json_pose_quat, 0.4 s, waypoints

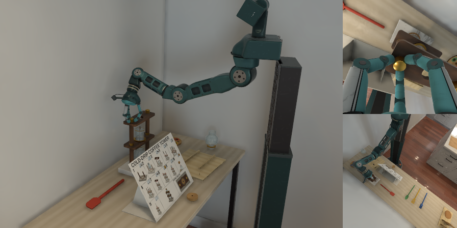R 643 -114 330, 0 0 -100, -37 -93 0, 24, tips 0 -21 151, 17 10 151, -17 10 151. Base. Camera 153 1765 1094, 13 -93 -35, -99 -15 3
{"arm": {"position": [0.643, -0.114, 0.330], "rotation": [0.002, 0.982, -0.188, 0.000], "gripper": 0.024, "thumb": [0.000, -0.021, 0.151], "index": [0.017, 0.010, 0.151], "middle": [-0.017, 0.010, 0.151]}, "base": [0.000, 0.000, 0.000]}

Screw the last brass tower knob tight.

{"arm": {"rotation": [0.001, 0.947, -0.322, 0.000], "gripper": 0.003, "thumb": [0.000, 0.007, 0.136], "index": [-0.017, -0.009, 0.126], "middle": [0.017, -0.010, 0.126]}}
